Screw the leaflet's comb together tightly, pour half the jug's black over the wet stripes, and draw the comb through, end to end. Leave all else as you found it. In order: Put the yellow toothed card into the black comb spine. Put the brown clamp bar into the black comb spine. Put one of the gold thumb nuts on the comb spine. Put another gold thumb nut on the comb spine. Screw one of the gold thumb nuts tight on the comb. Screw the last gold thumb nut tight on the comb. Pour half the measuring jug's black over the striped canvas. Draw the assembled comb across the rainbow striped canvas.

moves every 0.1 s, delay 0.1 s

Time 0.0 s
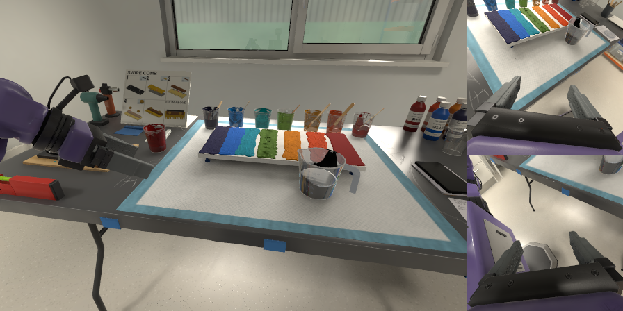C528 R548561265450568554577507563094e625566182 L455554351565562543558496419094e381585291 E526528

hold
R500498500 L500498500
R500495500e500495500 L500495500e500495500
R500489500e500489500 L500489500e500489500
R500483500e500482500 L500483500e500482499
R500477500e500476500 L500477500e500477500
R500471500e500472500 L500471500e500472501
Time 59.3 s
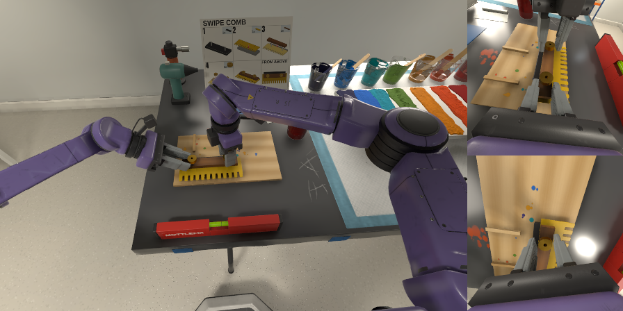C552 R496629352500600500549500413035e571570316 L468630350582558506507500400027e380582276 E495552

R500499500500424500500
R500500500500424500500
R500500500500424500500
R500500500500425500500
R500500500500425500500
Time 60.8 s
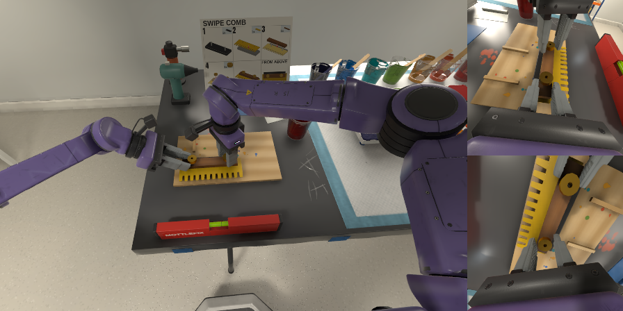C552 R496629352500600500435500576035e570558315 L468631350582558506507500400027e380582276 E495552

R500500500500424499500
R500500500500424499500
R500500500500428500500
R500499500499449500500
R500499500500472500500
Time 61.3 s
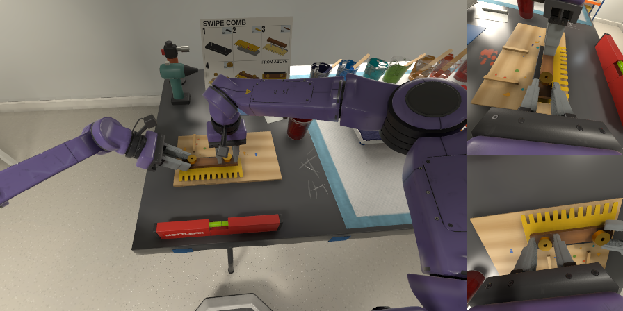C552 R496630352500600500403500477035e569555315 L468631350582558506507500400027e380582276 E495552

hold
hold
hold
hold
R500500500500503500466
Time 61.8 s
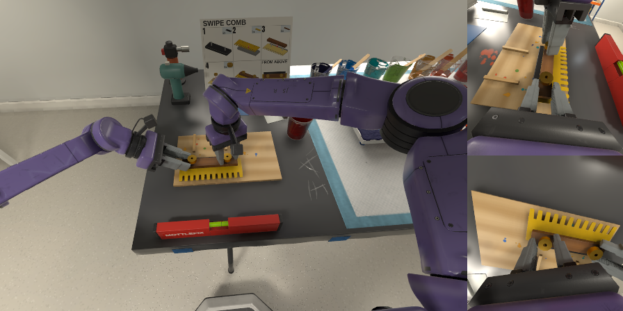C552 R496629352500600500411500454035e569555315 L468631350582558506507500400027e380582276 E495552

R500500500500508500500
R500500500500528500500e502505501
R500500500500550500500
R500500500500567500500
R500500500500574500500
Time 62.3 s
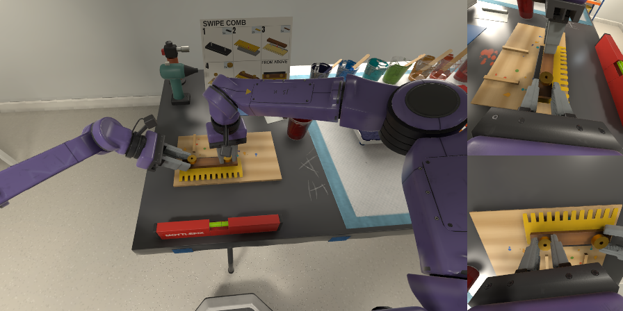C552 R496630352500600500401500490025e569556315 L468631350581558506507500400027e380582276 E495552

R500500500500575500500
R500500500500576500500
R500500499500576500500
R500500500500576500500
R500500500500576500500
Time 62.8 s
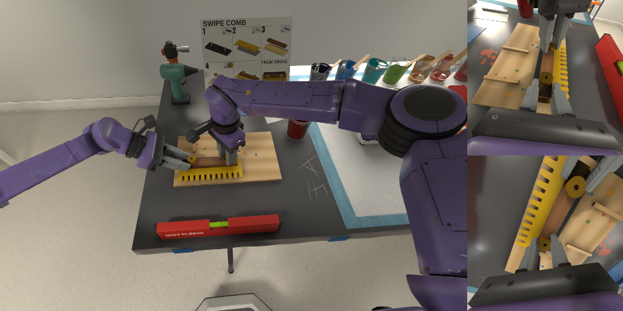C552 R496630352500600500446500584025e569558315 L468631350582558506507500400027e380583276 E495552

R500500500500576500500
R500500500500576500500
R500500500500576500500e503510501
R500500500500576500500
R501500500500576500500
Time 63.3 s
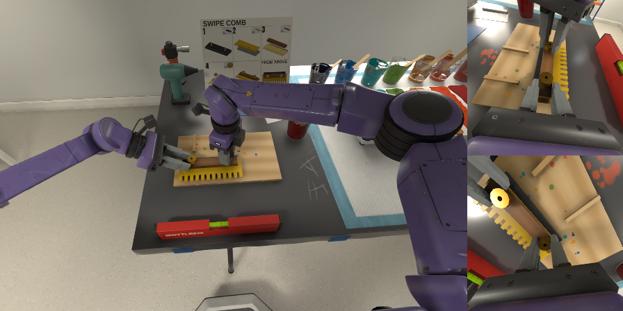C552 R496630352500600500551500586025e570561316 L468631350581558506507501400027e380583276 E495552

R500500500500575500500
R500500500500575500500
R500500500500576500500
R500500500500576500500
R500500500500576500500e501513501
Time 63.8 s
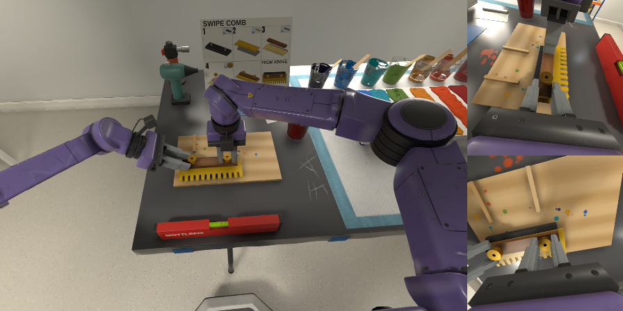C552 R496630352500600500600500493025e571565316 L468631350581558506507501400027e380583276 E495552

R500500500500576500500
R500501500500576500500
R500501500500576500500
R500501500500576500500
R501501499500576500500
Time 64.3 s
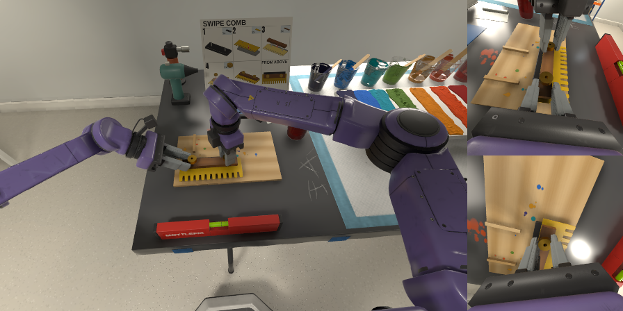C552 R496630352500600500538500408025e572570316 L468631350581558506507501400027e380583276 E495552

R501501499500576500500
R500501500500571500500
R500501500500551500500
hold
R500500500500510500500
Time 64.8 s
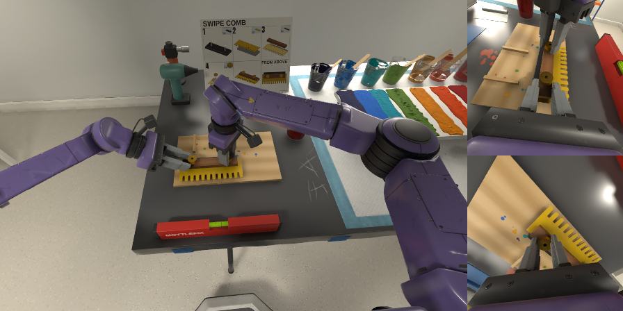C552 R496630352500600500446500416025e572575316 L468631350581558506507501400027e380583276 E495552

hold
hold
hold
R500500500500498500510
R500500500500492500509
R500500500500472500500
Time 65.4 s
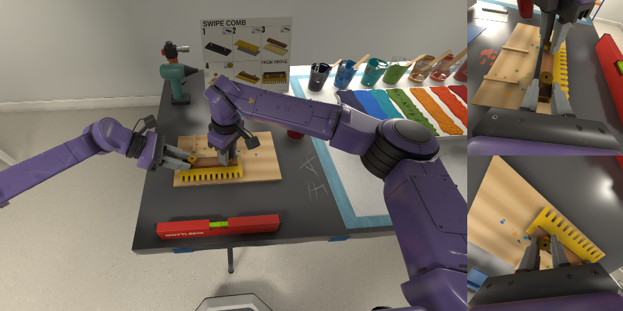C552 R496630352500600500443500418026e572576316 L468631350582558506507500400027e380583276 E495552

R500500500500450500500
R500500500500433500500
R500500500500426500500
R500500499500425500500
R500500500500424500500
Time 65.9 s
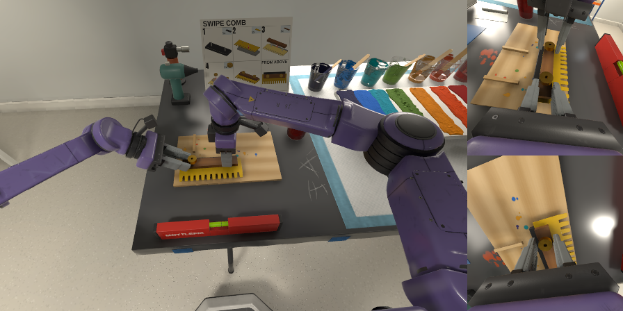C552 R496630352500600500508500400034e572572316 L468631350582558506507500400027e380583276 E495552

R500499500500424500500e499491500
R500500500500424500500
R500500500500425500500
R500500500500425500500
R500499500500424500500
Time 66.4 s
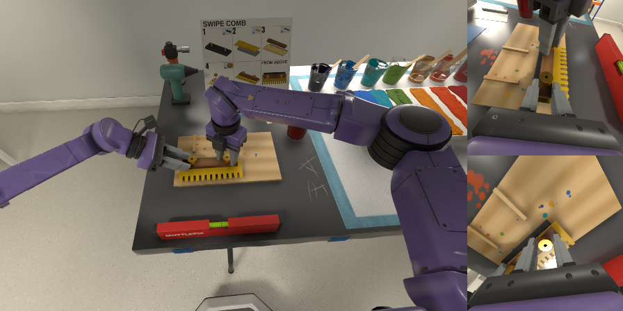C552 R496630352500600500593500462034e571568316 L468631350582558506507500400027e380583276 E495552

R500499500500424500500
R500500500500424500500
R500500500500424500500
R500500500500424500500
R500499500500425500500
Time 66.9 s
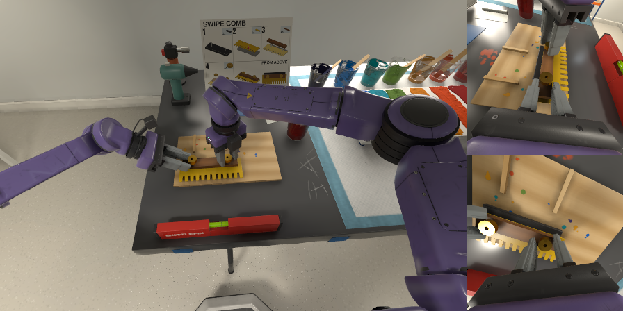C552 R496630352500600500575500566034e570563316 L468631350582558506507500400027e380583276 E495552

R500499499499425500500
R501500499499425500500
R500500500500424500500
R500500500500424501500
R500500500500424500500
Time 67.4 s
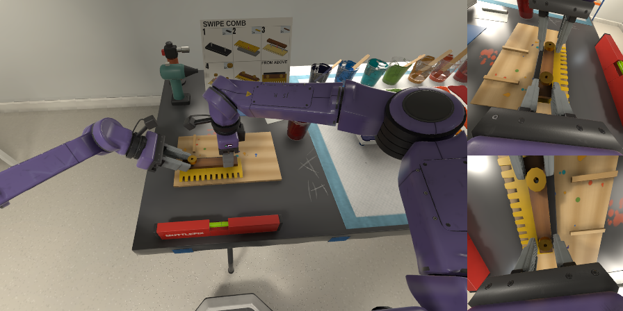C552 R496630352500600500475500597034e570559315 L468631350582558506507500400027e380583276 E495552

R500499500500424500500
R500500500500424500500
R500500500499424500500e498499500
R500500500500424500500
R500500500500428500500
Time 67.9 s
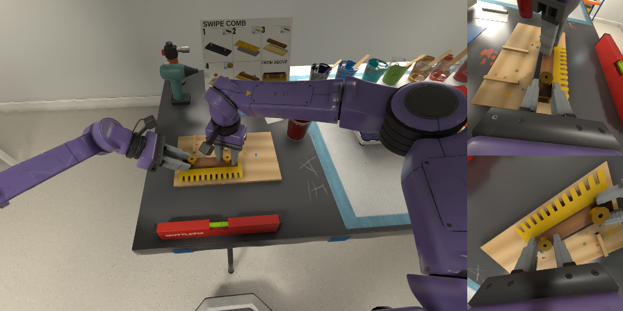C552 R496630352500600500402500520034e569557315 L468631350582558506507500400027e380583276 E495552

R500500500500449500500
hold
hold
R500499500500498500500
hold
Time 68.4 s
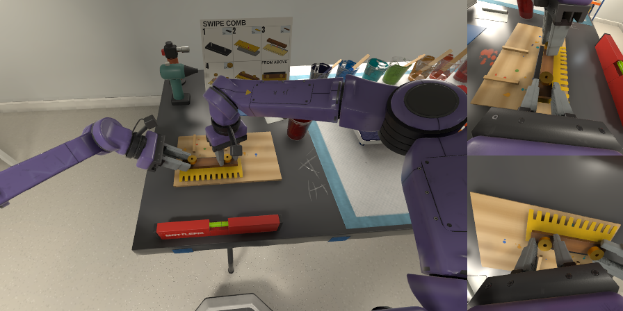C552 R496630352500600500411500455034e569556315 L468631350582558506507500400027e380583276 E495552

hold
hold
R501500500500502500466
R501500500500507500500
R500500500500528500500
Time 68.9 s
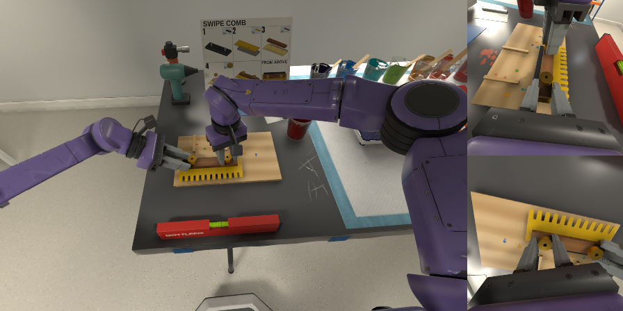C552 R496630352500600500410500456025e569556315 L468631350582558506507500400027e380583276 E495552

R500500500500550500500
R500500500500567500500
R500500500500573500500
R500500500500575500500
R500500500500576500500
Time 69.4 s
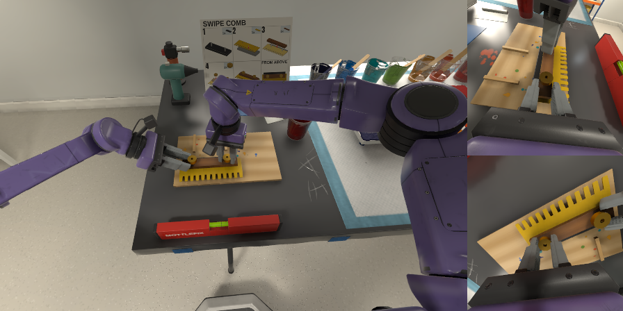C552 R496630352500600500405500532025e569557315 L468631350582558506507500400027e380583276 E495552

R500500500500576500500
R500500500500576500500
R500500500500576500500
R500500500500576500500
R500500500500576500500e503510501
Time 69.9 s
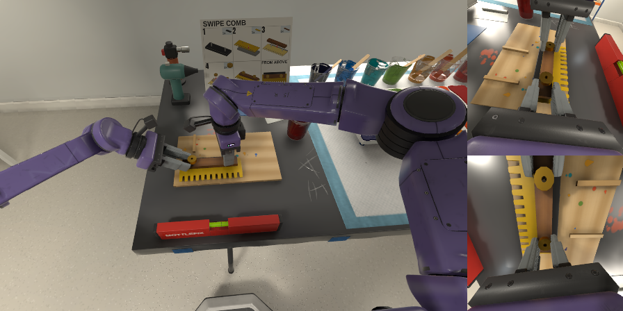C552 R496630352500600500486500599025e570559315 L468631350581558506507501400027e380583276 E495552

R500500500500576500500
R500500500500576500500
R500500500500576500500
R500500500500576500500
R500500500500576500500
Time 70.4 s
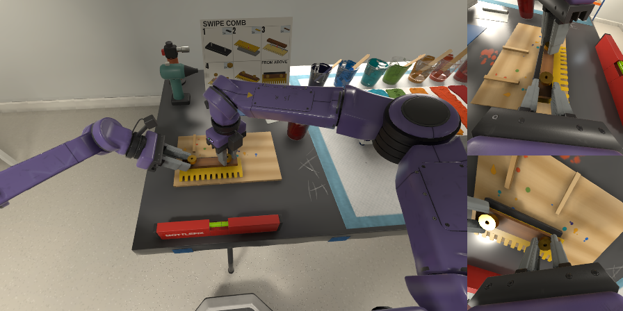C552 R496630352500600500583500556025e571563316 L468631350581558506507501400027e380583276 E495552

R500500500500576500500
R500500500500575500500
R500500500500575500500
R500500500500576500500e503514500
R500500500500576500500
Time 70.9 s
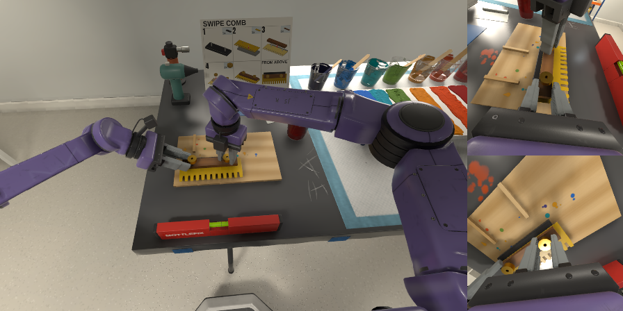C552 R496630352500600500588500452025e571567316 L468631350581558506507501400027e380583276 E495552

R500500500500576500500
R500500500500576500500
R500500500500576500500
R501500499500576500500
R501499500500572500500
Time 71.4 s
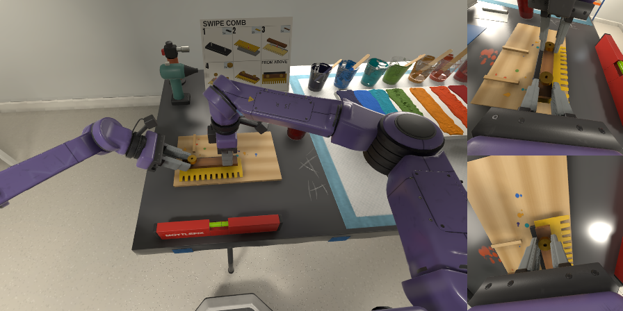C552 R496630352500600500495500400025e572572316 L468631350581558506507501400027e380583276 E495552

R500499500500551500500
R500499500500527500500
hold
hold
R500500500500501500500
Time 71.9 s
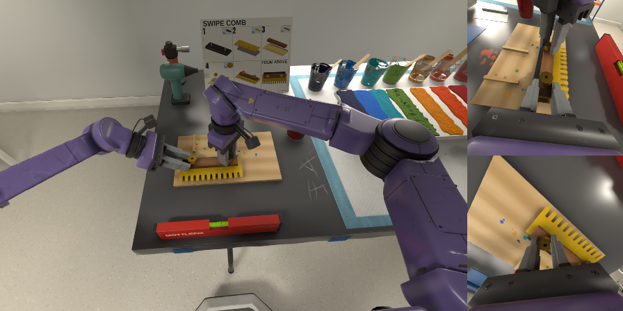C552 R496630352500600500443500418025e572576316 L468631350582557506507500400027e380583276 E495552

hold
hold
hold
R500499500500498500510
R500499500500492500509
R500500499500472500500
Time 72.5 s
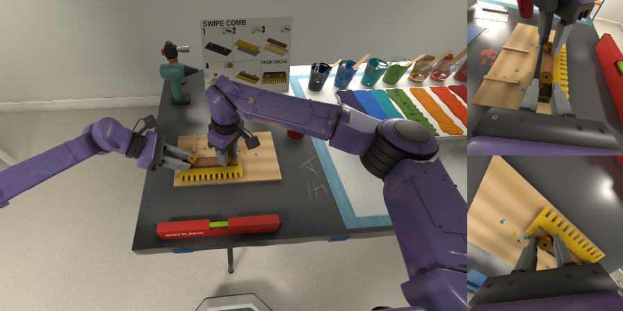C552 R496630352500600500443500418035e572576316 L468631350582558506507500400027e380583276 E495552

R500500499500451500500
R501500499500436500500
R500499500500429500500
R500500500500427500500
R500500500500427500500
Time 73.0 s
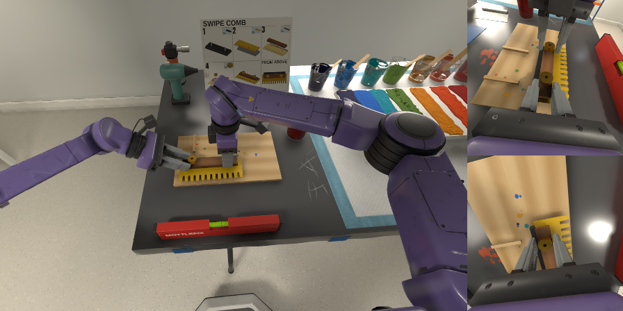C552 R496630352500600500517500401034e572572316 L468631350582558506507500400027e380583276 E495552

R500500500500427500500
R500500500500427500500
R500499500500427500500
R500499500500427500500
R500499500500427500500
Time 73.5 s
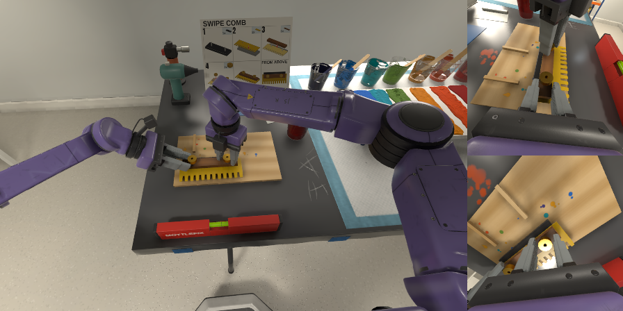C552 R496630352500600500594500467034e571567316 L468631350582558506507500400027e380583276 E495552

R500500500500427500500
R500500500500427500500
R500500500500427500500
R500500500500426500500e500494499
R500500499499426500500
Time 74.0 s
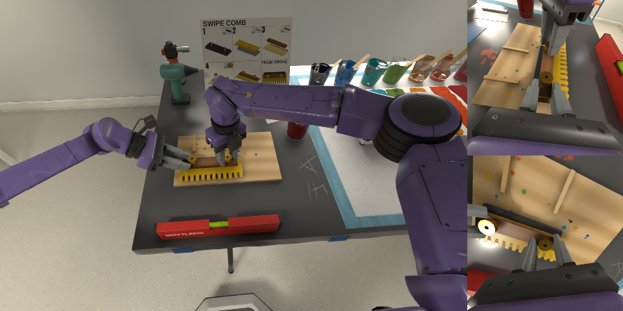C552 R496630352500600500574499567034e570562316 L468631350582558506507500400027e380583276 E495552

R500500500499427500500
R500499500499427500500
R501499500500427500500
R501500500500427501500
R501500500500427500500
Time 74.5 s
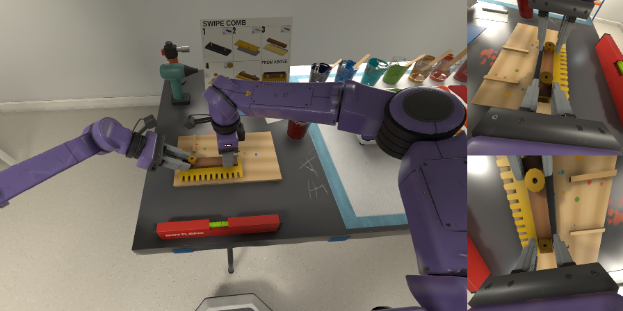C552 R496630352500600500477500597034e570559315 L468631350582558506507500400027e380583276 E495552

R500499500500431500500
R500500500500450500500
R500500500
hold
R500499500500498500500
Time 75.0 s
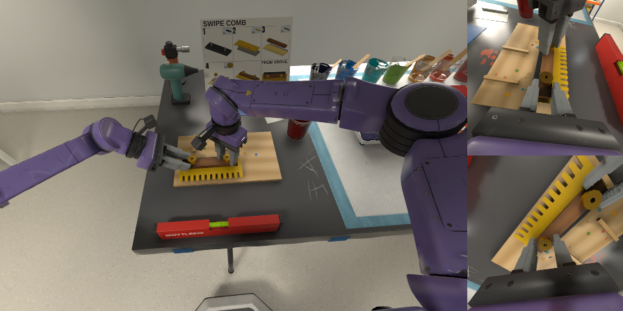C552 R496630352500600500416500555034e569557315 L468631350582558506507500400027e380583276 E495552

hold
hold
R500500500500502500466
R500500500500507500500
R500500500500526500500
R500500500500547500500
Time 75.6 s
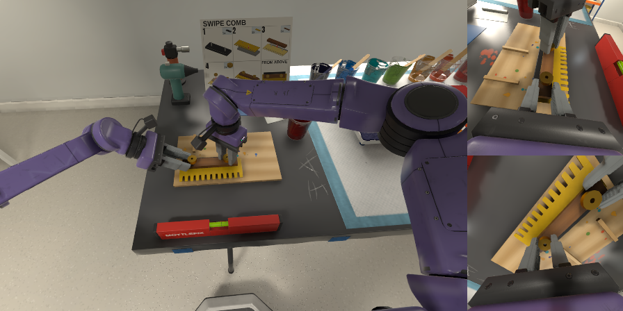C552 R496630352500600500417500556025e569557315 L468631350581558506507500400027e380583276 E495552

R500500500500562500500
R500500500500568500500e503508501
R500500500500570500500
R500500500500570500500
R500500500500570500500
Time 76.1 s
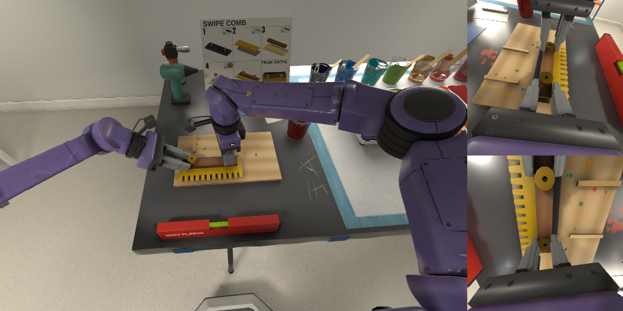C552 R496630352500600500485500599025e570560315 L468631350581558506507501400027e380583276 E495552

R500500500500570500500
R500500500500570500500
R500500500500571500500
R500500500500571500500
R500500500500570500500
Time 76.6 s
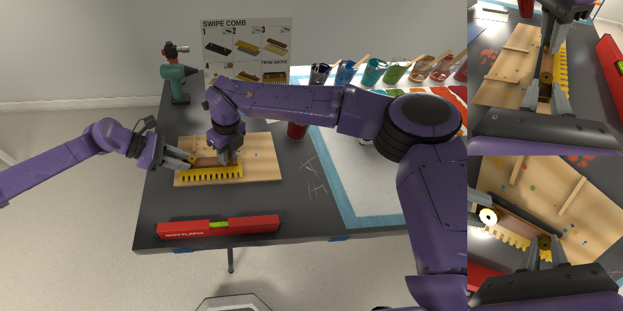C552 R496630352500600500577500564025e571563316 L468631350581558506507501400027e380583276 E495552

R500500500500570500500e502512501
R500500500500570500500
R500500500500571500500
R500500500500571500500
R501500500500571500500
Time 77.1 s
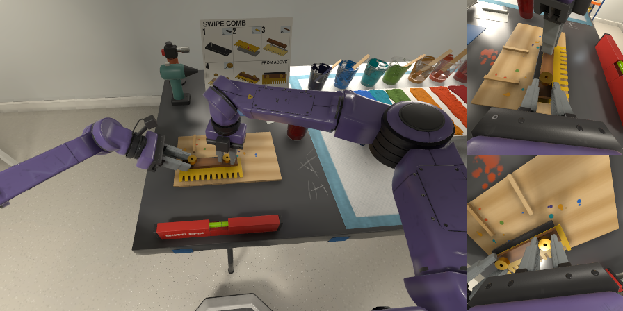C552 R496630352500600500595500468025e571567316 L468631350581558506507500400027e380583276 E495552

R501500500500571500500
R500500500500571500500
R499500500500571500500
R499500499500571500500
R500500500500566500500
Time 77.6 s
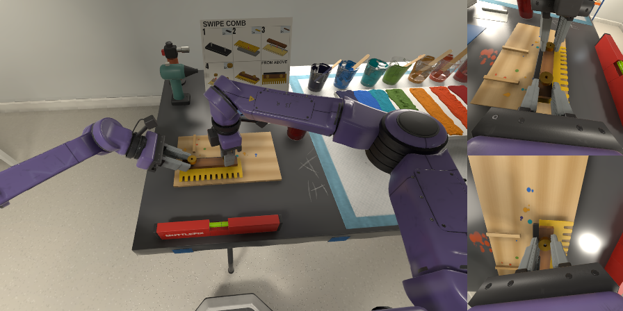C552 R496630352500600500521500402023e572571316 L468631350581558506507500400027e380583276 E495552

R500500500500548500500
hold
hold
R500500500500504500500
hold
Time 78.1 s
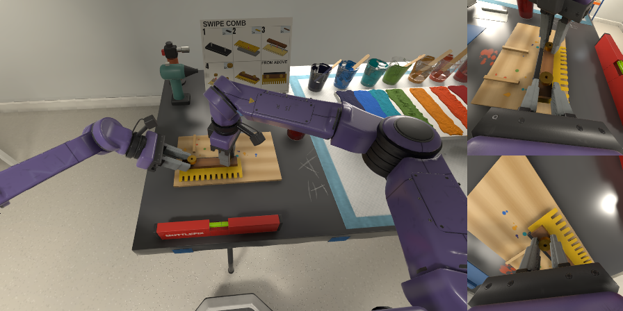C552 R496630352500600500462500408024e572574316 L468631350581558506507500400027e380583277 E495552

hold
hold
R500500500500501500523 L500499500500500500513
hold
hold
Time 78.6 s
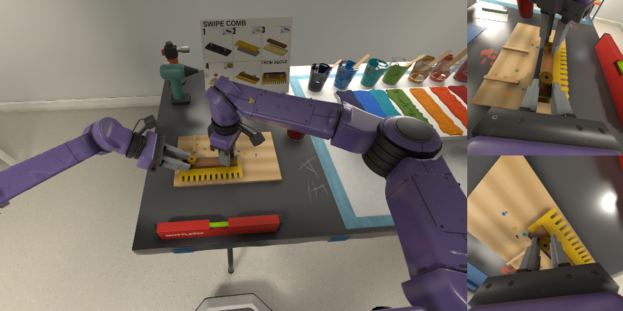C552 R496630352500600500460500408032e572574316 L468631350581558506507500400035e380583277 E495552

L500500500
R500495500500495501500 L500495500498498500500
R500487500500486503500 L498485500493495501500
R501484501501472507500 L498479500483486504500
R501487500503455512500 L499482500468475508500
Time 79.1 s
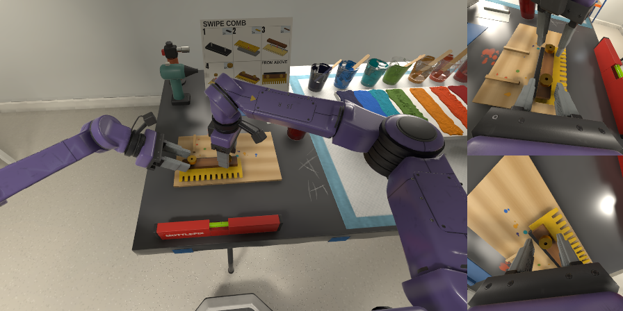C552 R496628352498600500468499405047e573574316 L468628350581558506510496401040e380582276 E495552

R502492500505443515500 L502487500457465510500
R503496500508437517500 L503492500452458512500
R503497500511436518500 L503493500453454513500
R502498500514436518500e528514490 L502494500455451513500
R502497499518437518500 L503494500457449513500
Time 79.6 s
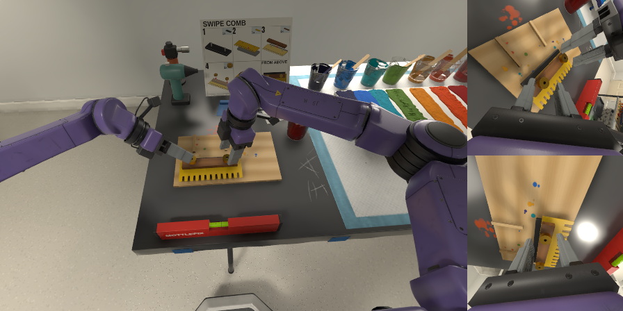C552 R497625352476597499548511413047e583574313 L469623350567574505560449439040e382571280 E495552

R502498500521438518500 L502495500459447513500
R503499500524439519500 L502496501462445514500
R503499500527440519500 L502497501465443514500
R503499500530442519500 L502497500468442515500
R502499500533443520500 L502498500471440515500
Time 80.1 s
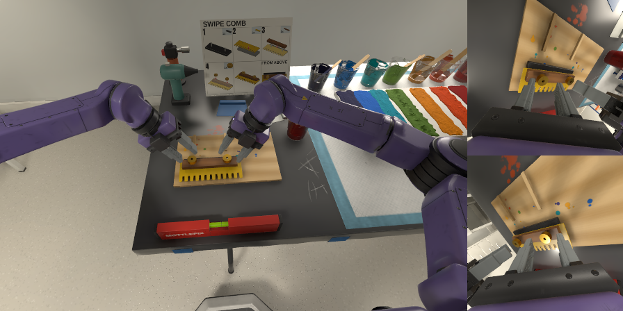C552 R498625352452588497588547491047e593580309 L470622350547588504583454531040e388560285 E495552

R502500500536445520500 L502498500474439515500
R503501501539447520500 L502499500477437515500
R503501501542450521500e516521485 L502499501480436515500
R504501500544452521500 L502500500483436515500
R503501500546455521500 L502500500487435515500
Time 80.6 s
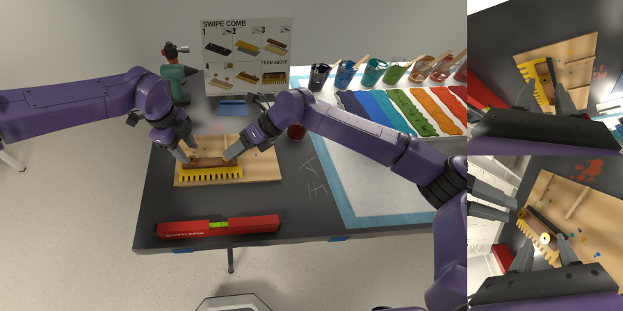C552 R499625352432573495545547576047e601586303 L470621350523597502527491596040e398550291 E495552

R503502500547458520500 L502501500490435515500
R502505500539467517500 L502504500493442514500
R500509500525480510500 L501510500496455511500
R498513500511491505500 L500511500498471507500
R496515500 L499508500
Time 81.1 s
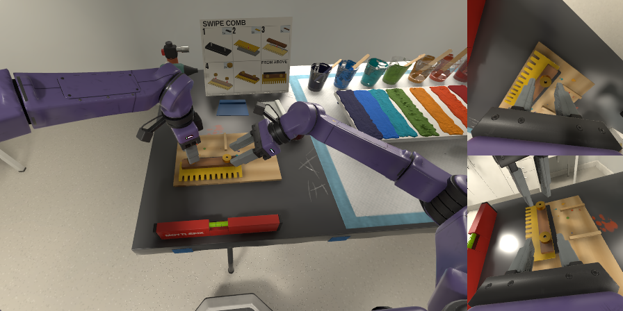C552 R499626352419558494494501600047e605594298 L471623350502600500448501585040e410544295 E495552

R496513499
R497508499
hold
hold
hold
